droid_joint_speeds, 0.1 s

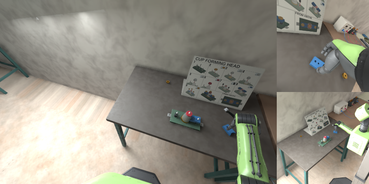R joints 18 29 71 -65 50, 543 -465 56, 0 0 -100, 60 -80 0, 55, tips 15 12 124, 24 82 125, 7 82 125, -10 40 66. Torso joints 803. Base. Camera 123 19 752, 60 15 -78, 25 -97 0

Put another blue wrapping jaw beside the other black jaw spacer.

[0.08, -0.07, -0.21, 0.19, -0.30, 0.43, 0.000, 0.000, 0.000, 0.000, 0.000, 0.000, 0.000, 0.000, 0.000, 0.000, 0.000, 0.000, 0.000, 0.000, 0.000, 0.00]
